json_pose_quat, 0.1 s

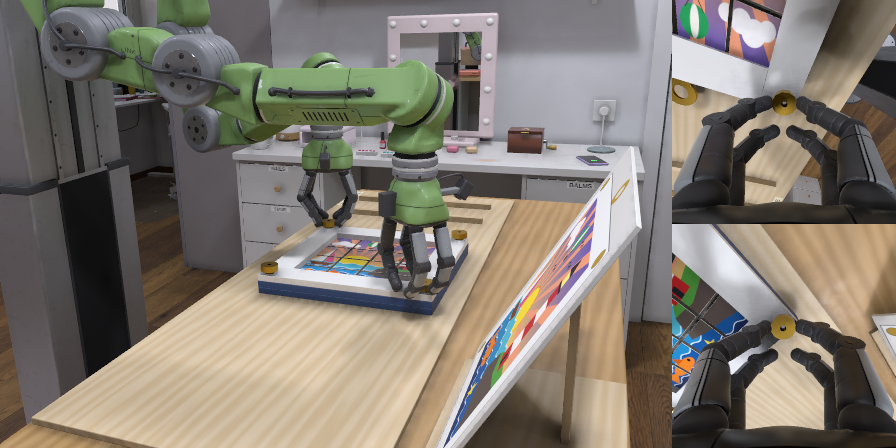R 635 -158 57, 0 0 -100, 76 -65 0, 23, tips 18 -20 147, 18 19 147, -18 15 146, -18 -15 146. L 400 116 57, 0 0 -100, -95 -30 0, 22, tips 19 19 147, 18 -19 147, -18 -12 145, -18 11 145. Base. Camera 851 -983 400, -35 89 -29, 93 36 -3
{"right": {"position": [0.635, -0.158, 0.057], "rotation": [0.000, 0.909, 0.416, 0.000], "gripper": 0.023, "thumb": [0.018, -0.020, 0.147], "index": [0.018, 0.019, 0.147], "middle": [-0.018, 0.015, 0.146], "ring": [-0.018, -0.015, 0.146]}, "left": {"position": [0.400, 0.116, 0.057], "rotation": [0.001, 0.806, -0.592, 0.001], "gripper": 0.022, "thumb": [0.019, 0.019, 0.147], "index": [0.018, -0.019, 0.147], "middle": [-0.018, -0.012, 0.145], "ring": [-0.018, 0.011, 0.145]}, "base": [0.000, 0.000, 0.000]}

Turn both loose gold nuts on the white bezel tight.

{"right": {"position": [0.636, -0.158, 0.057], "rotation": [0.000, 0.910, 0.415, 0.000], "gripper": 0.004, "thumb": [0.018, 0.002, 0.137], "index": [0.018, -0.011, 0.132], "middle": [-0.018, -0.011, 0.132], "ring": [-0.018, 0.011, 0.132]}, "left": {"position": [0.400, 0.116, 0.056], "rotation": [0.001, 0.806, -0.592, 0.000], "gripper": 0.005, "thumb": [0.019, -0.005, 0.135], "index": [0.018, 0.016, 0.129], "middle": [-0.018, 0.015, 0.129], "ring": [-0.018, -0.016, 0.129]}}
